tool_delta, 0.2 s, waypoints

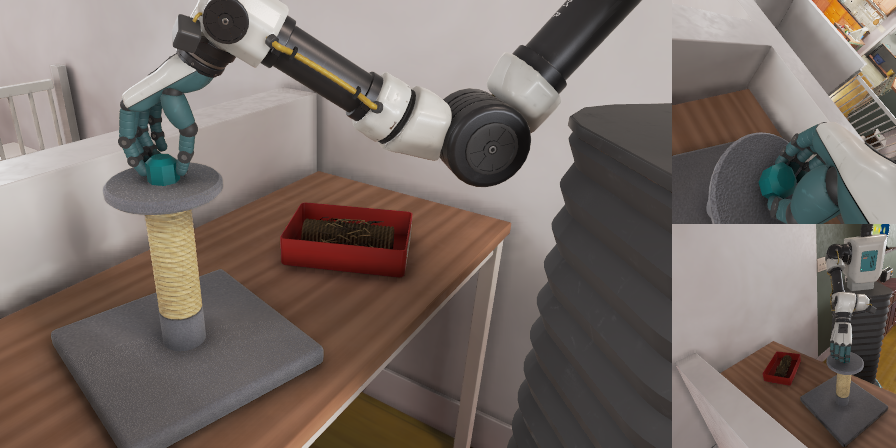R -213 241 657, 0 100 -1, -99 0 16, 29, tips 12 24 124, 22 69 125, 4 68 125, -12 64 122, -28 66 110. Base. Camera 536, 1 44 90, 100 -1 0

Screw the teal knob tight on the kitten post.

R501501499501499518485t509526492i498484495m500495498r500500500l500500500 B500500500
